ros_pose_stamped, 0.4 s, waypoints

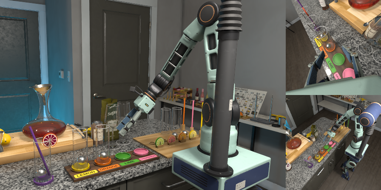R 388 210 1073, 22 63 -75, 93 -36 -3, 73. Base. Camera -521 728 1397, 81 -56 -16, -57 -82 2
pose: {position: {x: 0.3876, y: 0.2100, z: 1.0730}, orientation: {x: -0.775, y: -0.524, z: -0.283, w: 0.212}}
gripper: {position: 0.0734}
base: {forward: 0.0000, left: 0.0000, turn_left: 0.000}

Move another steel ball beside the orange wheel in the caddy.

pose: {position: {x: 0.4114, y: 0.0673, z: 1.0543}, orientation: {x: -0.900, y: -0.338, z: -0.237, w: 0.138}}
base: {forward: -0.0001, left: 0.0000, turn_left: 0.000}
